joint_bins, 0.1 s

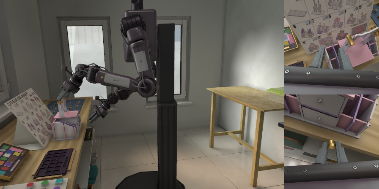R joints -26 8 -32 94 21 -19 -21, 386 -55 782, 73 16 -66, 44 -86 27, 18. L joints -16 12 -10 124 -13 -61 16, 484 141 991, 68 -16 -72, -26 -97 -2, 32. Torso joints 851. Base. Camera 40 1260 1251, 0 -97 -22, -100 1 -3

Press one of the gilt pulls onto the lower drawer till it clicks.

125 117 128 122 131 137 140 1 132 131 113 121 138 127 125 67 128 128 128 128
